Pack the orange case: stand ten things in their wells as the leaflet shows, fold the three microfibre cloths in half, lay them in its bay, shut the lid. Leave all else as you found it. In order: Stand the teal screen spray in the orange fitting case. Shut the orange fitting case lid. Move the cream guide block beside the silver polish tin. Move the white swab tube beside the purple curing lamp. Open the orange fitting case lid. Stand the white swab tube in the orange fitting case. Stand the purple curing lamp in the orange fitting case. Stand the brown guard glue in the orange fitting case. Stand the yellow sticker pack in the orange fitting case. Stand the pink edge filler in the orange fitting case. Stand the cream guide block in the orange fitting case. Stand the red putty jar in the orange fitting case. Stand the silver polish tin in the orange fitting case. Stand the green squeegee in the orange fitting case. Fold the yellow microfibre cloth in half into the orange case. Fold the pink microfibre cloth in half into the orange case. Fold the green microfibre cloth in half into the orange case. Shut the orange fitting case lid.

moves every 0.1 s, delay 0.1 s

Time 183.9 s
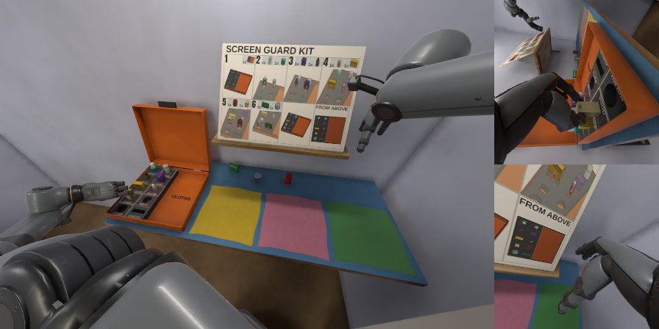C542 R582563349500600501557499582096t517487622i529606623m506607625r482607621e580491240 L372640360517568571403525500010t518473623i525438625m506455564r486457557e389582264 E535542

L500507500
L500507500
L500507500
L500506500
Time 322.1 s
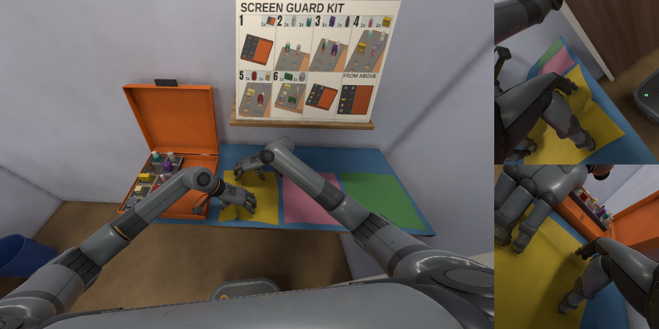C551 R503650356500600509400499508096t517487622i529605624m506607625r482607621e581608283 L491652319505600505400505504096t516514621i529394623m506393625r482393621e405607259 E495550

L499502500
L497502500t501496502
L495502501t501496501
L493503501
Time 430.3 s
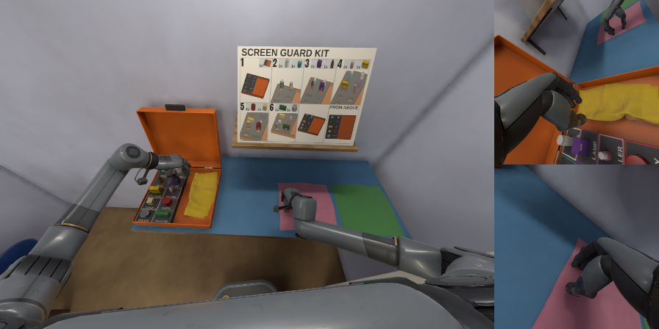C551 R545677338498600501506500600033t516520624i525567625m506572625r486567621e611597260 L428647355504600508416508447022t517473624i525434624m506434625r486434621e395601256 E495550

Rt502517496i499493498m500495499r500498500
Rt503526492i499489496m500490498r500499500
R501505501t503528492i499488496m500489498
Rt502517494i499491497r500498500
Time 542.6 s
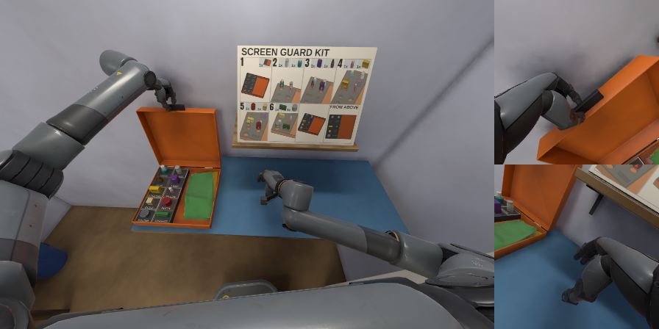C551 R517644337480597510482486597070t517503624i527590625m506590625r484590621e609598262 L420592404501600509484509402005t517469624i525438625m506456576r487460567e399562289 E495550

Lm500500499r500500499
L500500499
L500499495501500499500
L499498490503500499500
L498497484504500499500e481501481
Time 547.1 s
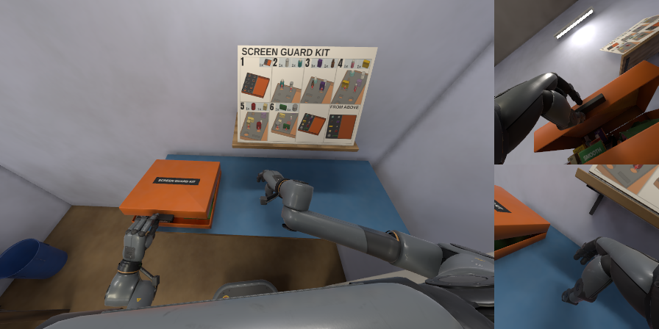C551 R517644337480597510482486597070t517503624i527590625m506590625r484590621e609598262 L416650307515523596496597477006t516469624i525438625m506456575r487460566e435614191 E495550

L500512497503500499500
L500506498
L500502499500500500500t501497500
hold
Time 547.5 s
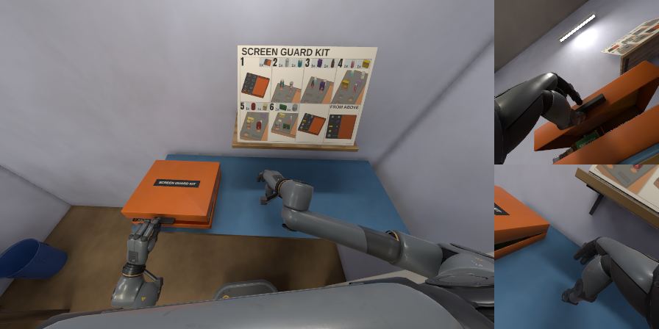C551 R517644337480597510482486597070t517503624i527590625m506590625r484590621e609598262 L416655306516519597497598481005t517469623i525438625m506456575r487460566e435617195 E495550

L501499500
hold
L500503499501500500500
L500507499502500500500
L501509499503500499500
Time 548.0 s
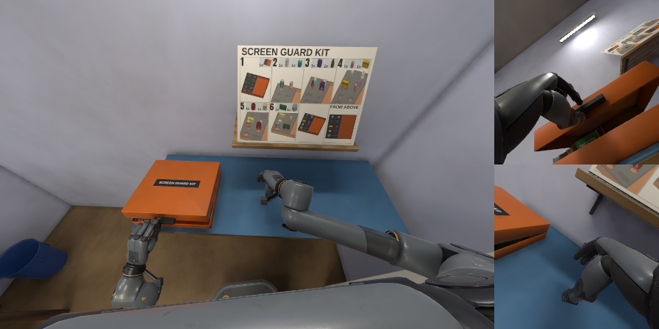C551 R517644337480597510482486597070t517503624i527590625m506590625r484590621e609598262 L416656306516518597497598482005t517469624i525438625m506456575r487460566e435617196 E495550

L501511498504500499500
L500513498504500500500
L500513498504500500500t500497499
L500511499503500499500
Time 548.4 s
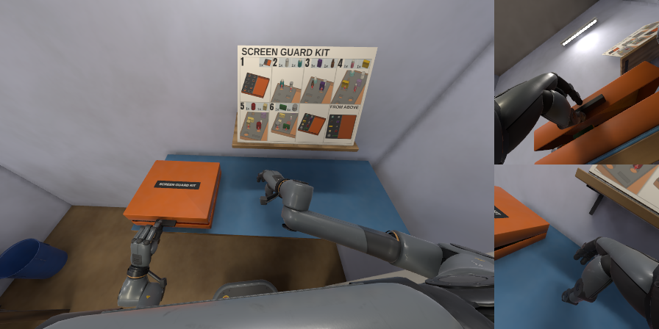C551 R517644337480597510482486597070t517503624i527590625m506590625r484590621e609598262 L416661305516512598498599488005t517468624i525438625m506456575r487460566e434620202 E495550

L500510499502500499500
L500508499502500500500t500501500
L500506499502500500500t500502500i500501500
L500505499
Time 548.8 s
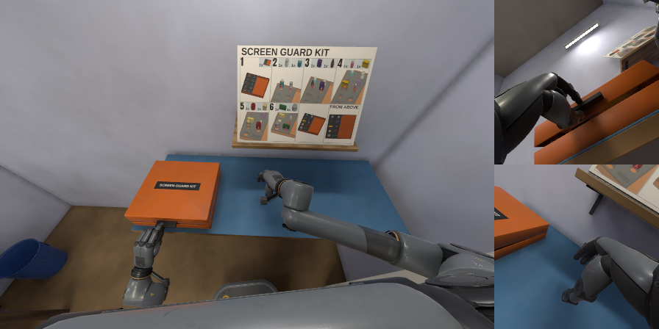C551 R517644337480597510482486597070t517503624i527590625m506590625r484590621e609598262 L416664305516508598499600492004t517467623i525436625m506456575r487460566e433621207 E495550

L500504500t500502500
L500503500500500500500i500504499
hold
Li500504499
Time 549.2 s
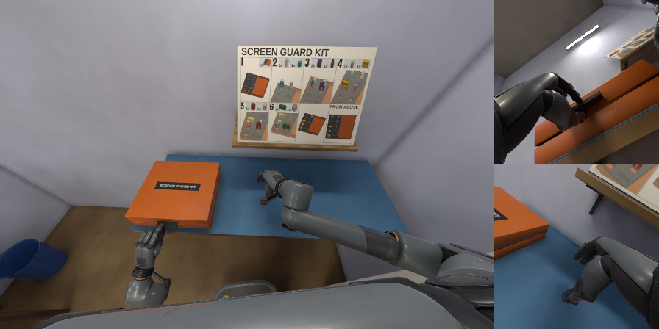C551 R517644337480597510482486597070t517503624i527590625m506590625r484590621e609598262 L416666305516507599499600493006t517469623i525436625m506456575r487460566e433622208 E495550

Li500504499
Lt500504501i500500499
L500500500t500510500i501493500
Lt500509500i501491500
hold
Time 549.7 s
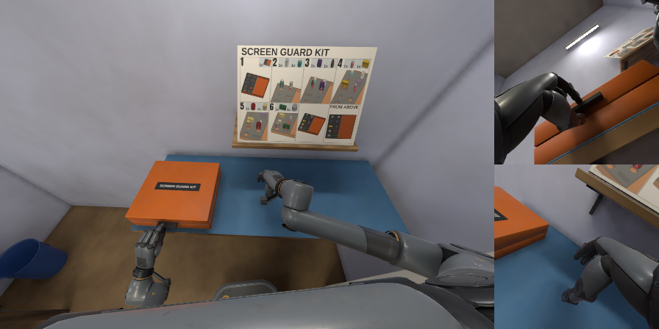C551 R517644337480597510482486597070t517503624i527590625m506590625r484590621e609598262 L416666305516507599499600493015t517476623i525432625m506456575r487460566e433622208 E495550

hold
hold
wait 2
L499499495t500506500i501495500
L498499488t500512500i501489500
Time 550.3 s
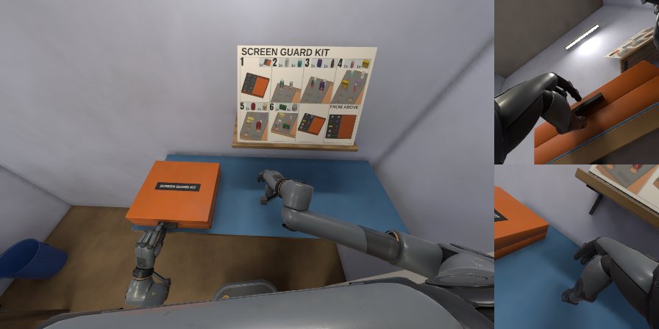C551 R517644337480597510482486597070t517503624i527590625m506590625r484590621e609598262 L416666304516507599499600493019t517478623i526428625m506456575r487460566e433621208 E495550

L498500482t500512500i501488500
L498500480
L497498480t500504500
L497496482
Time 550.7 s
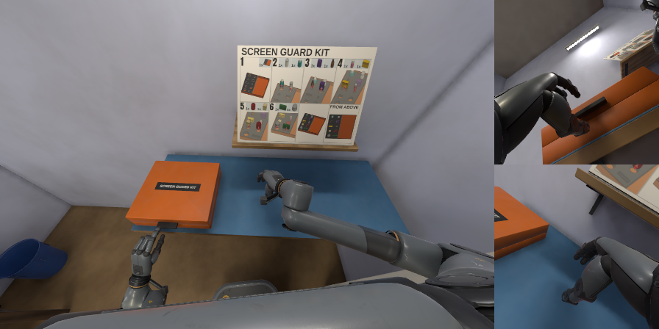C551 R517644337480597510482486597070t517503624i527590625m506590625r484590621e609598262 L415666298515508599499600492037t517490623i527417625m506456575r487460566e433620204 E495550

L498492484497501500500
L499485486495501501500
L500478487495500501500
L500474489495500501500
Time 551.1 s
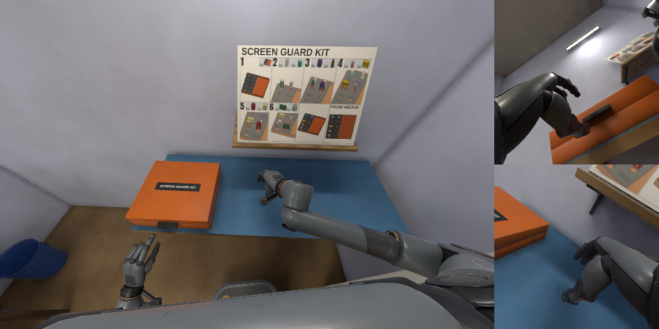C551 R517644337480597510482486597070t517503624i527590625m506590625r484590621e609598262 L415661290516513598498599487039t517492623i527416625m506456575r487460566e435614191 E495550

L499473492495500501500
L499473495495500501500
L500474497495500501500
L500475497496500501500
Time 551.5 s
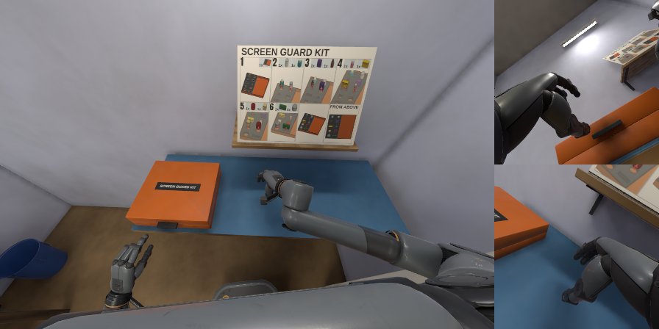C551 R517644337480597510482486597070t517503624i527590625m506590625r484590621e609598262 L414651287516520597497598480039t517492623i527416625m506456575r487460566e436608182 E495550

L500475497496500501500
L500476498496500501500
L500479499496500500500
L500483500497500500500
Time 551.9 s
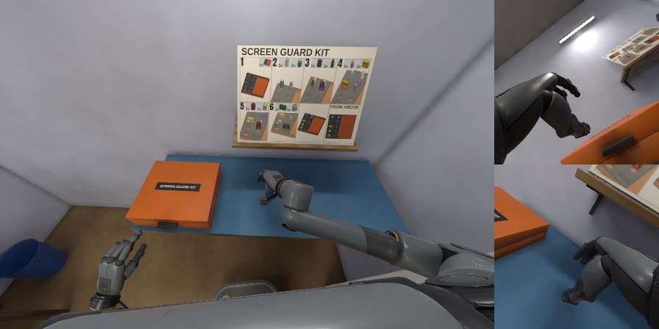C551 R517644337480597510482486597070t517503624i527590625m506590625r484590621e609598262 L414639286516528595495596472039t517492623i527416625m506456575r487460566e438599172 E495550

L500487500
L500491500499500500500
hold
L500499500
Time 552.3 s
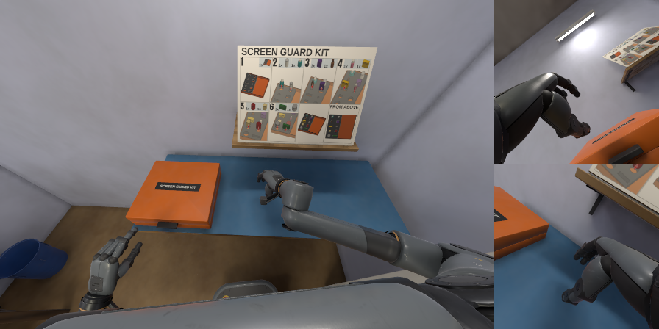C551 R517644337480597510482486597070t517503624i527590625m506590625r484590621e609598262 L414634286516531594495595469039t517492623i527416625m506456575r487460566e438597170 E495550

hold
hold
hold
hold
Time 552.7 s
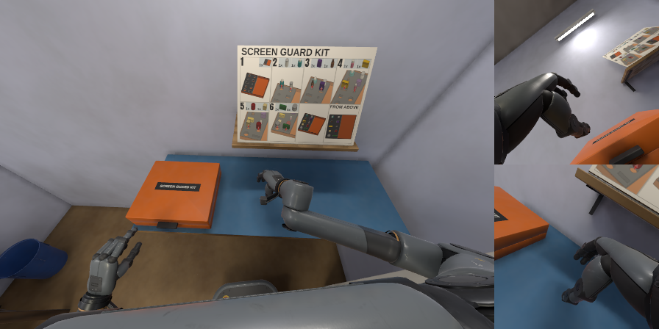C551 R517644337480597510482486597070t517503624i527590625m506590625r484590621e609598262 L414634286516531594495595470039t517492623i527416625m506456575r487460566e438597170 E495550

hold
hold
hold
hold
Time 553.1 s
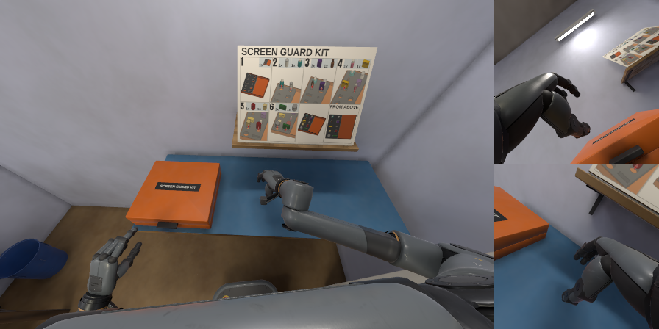C551 R517644337480597510482486597070t517503624i527590625m506590625r484590621e609598262 L414634286516531594495595470039t517492623i527416625m506456575r487460566e438597170 E495550

done
